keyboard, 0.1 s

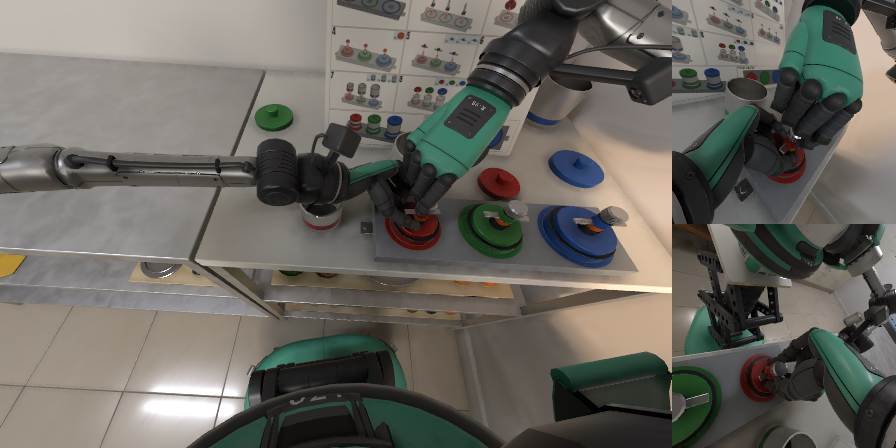R 142 259 191, 0 100 -1, -73 -1 -69, 10, tips 12 29 124, 19 64 126, 7 45 63, -10 41 57, -22 41 52. L 139 299 194, 73 53 -42, -51 2 -86, 14, tips 19 -26 124, 17 -66 124, 6 -44 72, -10 -40 64, -21 -39 58. Base. Camera 354, 3 87 50, 100 -4 0

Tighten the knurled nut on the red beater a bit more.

R> w1 e4 x10 thumb 1 4 -2 index 1 -2 -2 ring -1 1 -1 L> z5
